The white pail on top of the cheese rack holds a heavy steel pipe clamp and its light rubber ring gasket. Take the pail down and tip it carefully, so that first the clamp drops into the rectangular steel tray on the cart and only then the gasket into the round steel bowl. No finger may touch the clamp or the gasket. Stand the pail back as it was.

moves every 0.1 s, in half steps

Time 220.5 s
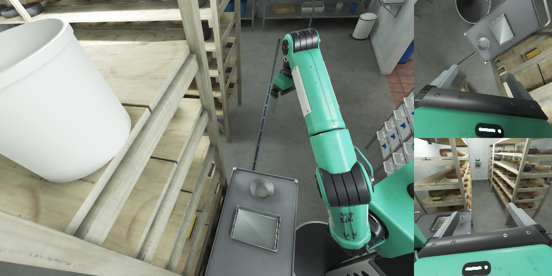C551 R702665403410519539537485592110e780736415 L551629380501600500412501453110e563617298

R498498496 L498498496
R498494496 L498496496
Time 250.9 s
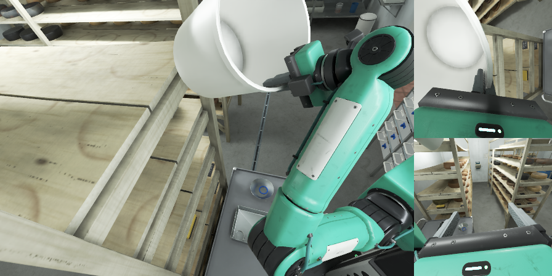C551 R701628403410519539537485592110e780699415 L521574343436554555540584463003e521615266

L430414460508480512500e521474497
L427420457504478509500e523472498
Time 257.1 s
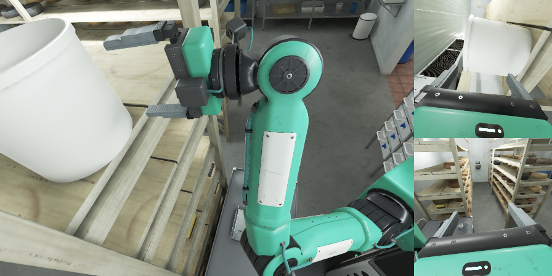C551 R701628403410519539537485592110e780699415 L464540309402508515508600498110e517621267

hold
hold
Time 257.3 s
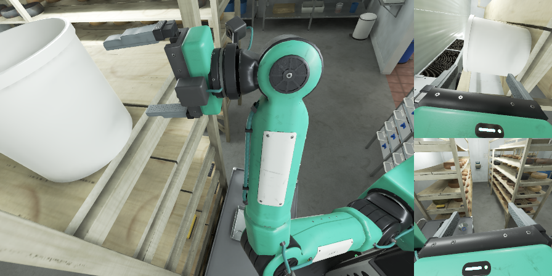C551 R701628403410519539537485592110e780699415 L464540310402508515508600498110e517621267

hold
hold
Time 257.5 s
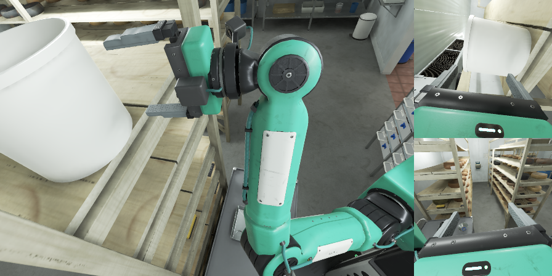C551 R701628403410519539537485592110e780699415 L464540310402508515508600498110e517621267

hold
hold
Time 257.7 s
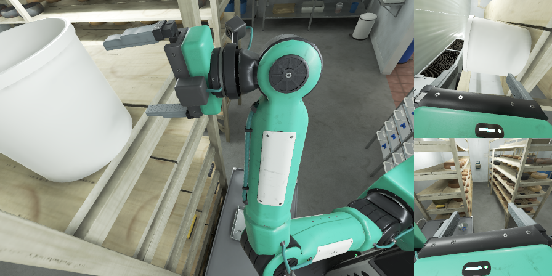C551 R701628403410519539537485592110e780699415 L464540310402509515508600498110e517621267

done
